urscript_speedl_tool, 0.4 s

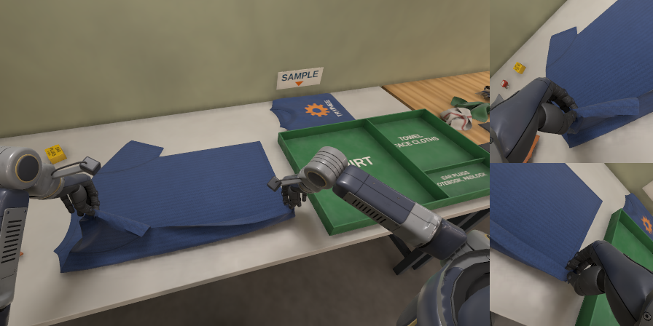R 134 581 401, 5 98 -21, -25 21 94, 0, tips 14 51 120, 22 59 126, 3 58 125, -12 51 122, -28 54 109. L -366 491 323, 6 98 -21, 24 -22 -95, 0, tips 14 -47 121, 20 -58 125, 4 -57 125, -12 -53 122, -27 -55 109. Base. Head -15 45. Camera 659, 0 71 71, 100 0 0

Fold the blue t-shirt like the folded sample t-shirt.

speedl(in_tool([0.000, 0.029, 0.010, 0.08, 0.00, 0.01]), a=5) # right
rq_move(255) # right
set_thumb([0.000, 0.000, 0.000]) # right
set_index([0.000, 0.000, 0.000]) # right
set_middle([0.000, 0.000, 0.000]) # right
set_ring([0.000, 0.000, 0.000]) # right
set_little([0.000, 0.000, 0.000]) # right
speedl(in_tool([0.001, -0.115, 0.026, -0.07, -0.02, 0.00]), a=5) # left
rq_move(255) # left
set_thumb([0.000, 0.000, 0.000]) # left
set_index([0.000, 0.000, 0.000]) # left
set_middle([0.000, 0.000, 0.000]) # left
set_ring([0.000, 0.000, 0.000]) # left
set_little([0.000, 0.000, 0.000]) # left
set_base([0.000, 0.000, 0.000])
set_head([0.00, 0.00])
